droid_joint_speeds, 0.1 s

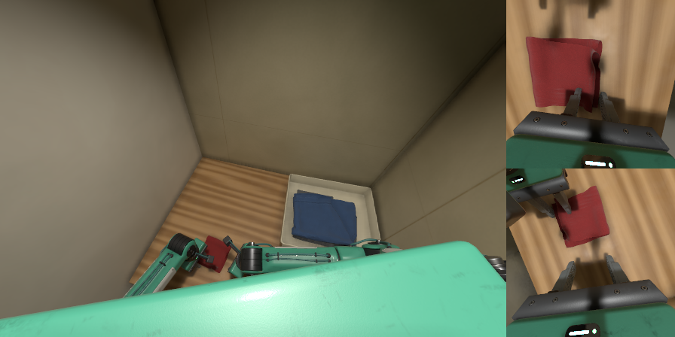R joints 18 23 -82 103 11 -64 30, 317 31 72, 23 29 -93, 79 -61 0, 60. L joints -5 24 -34 96 23 -76 -95, 356 181 15, -1 -11 -99, -79 61 -6, 36. Torso joints 922. Base. Head -9 52. Camera 128 -11 906, 61 -9 -79, -15 -99 0

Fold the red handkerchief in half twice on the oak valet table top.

[0.00, 0.00, 0.00, 0.00, 0.00, 0.00, 0.00, 0.46, 0.04, -0.05, -0.03, -0.03, -0.07, -0.07, 0.06, 0.71, 0.000, 0.000, 0.000, 0.00, 0.00, 0.00]
